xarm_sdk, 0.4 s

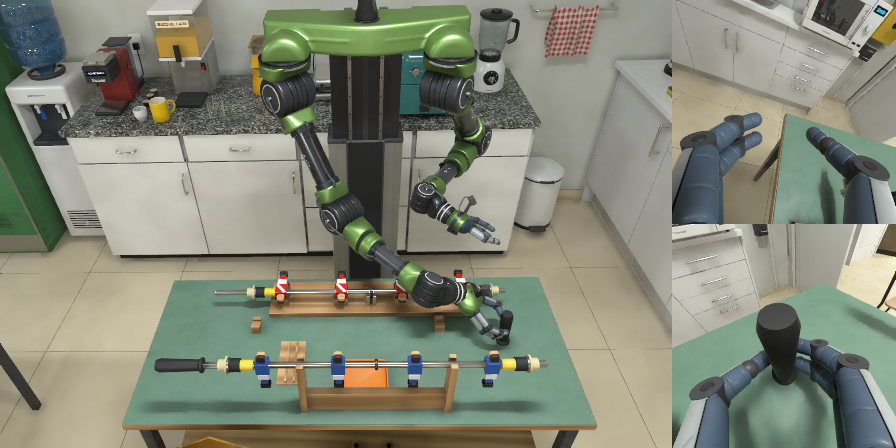R 521 358 910, 43 75 -50, 87 -50 0, 21, tips 0 -22 144, 12 17 146, -12 16 147. L 232 376 987, 6 88 -47, 97 7 24, 47, tips 0 33 145, 12 -32 147, -12 -31 147. Base. Camera 1457 -32 2022, -78 -4 -62, -2 100 -3
right.set_servo_cartesian([521.2, 358.3, 909.9, -179.9, -60.0, 60.1])
right.set_gripper_position(143)
right.move_thumb(0.0, -21.6, 144.1)
right.move_index(11.5, 17.0, 146.2)
right.move_middle(-11.5, 16.5, 146.5)
left.set_servo_cartesian([231.7, 376.2, 987.1, 152.3, -58.2, 118.1])
left.set_gripper_position(320)
left.move_thumb(0.0, 32.9, 145.0)
left.move_index(11.5, -32.1, 146.8)
left.move_middle(-11.5, -31.3, 146.6)
base.move(0.0, 0.0, 0.0)

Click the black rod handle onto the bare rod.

right.set_servo_cartesian([506.5, 269.5, 936.8, -150.6, -57.8, 23.8])
right.set_gripper_position(42)
right.move_thumb(0.0, 4.3, 132.8)
right.move_index(11.5, -6.4, 136.3)
right.move_middle(-11.5, -6.4, 136.0)
left.set_servo_cartesian([231.4, 375.7, 987.3, 152.2, -58.3, 118.2])
left.set_gripper_position(323)
left.move_thumb(0.0, 33.0, 145.0)
left.move_index(11.5, -31.9, 146.1)
left.move_middle(-11.5, -31.6, 146.6)
base.move(-0.1, -0.2, 0.0)
